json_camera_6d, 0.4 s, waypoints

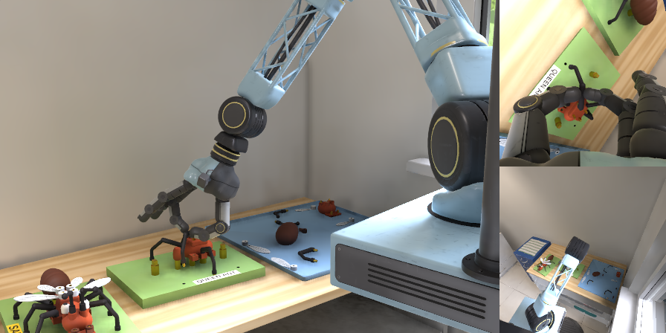R -135 144 1387, -43 89 14, -87 -46 20, 3, tips 0 -15 158, 30 95 176, 0 11 161, -30 94 177. Camera 1361, -2 -97 -23
{"arm": {"position": [-0.135, 0.144, 1.387], "rotation": [-0.242, 0.040, -0.969, -0.868, -0.455, 0.198], "gripper": 0.003, "thumb": [0.000, -0.015, 0.158], "index": [0.030, 0.095, 0.176], "middle": [0.000, 0.011, 0.161], "ring": [-0.030, 0.094, 0.177]}}

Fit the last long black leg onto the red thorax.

{"arm": {"position": [-0.134, 0.172, 1.393], "rotation": [-0.225, 0.040, -0.974, -0.872, -0.455, 0.183], "gripper": 0.000, "thumb": [0.000, -0.011, 0.155], "index": [0.030, 0.095, 0.176], "middle": [0.000, 0.005, 0.157], "ring": [-0.030, 0.094, 0.177]}}
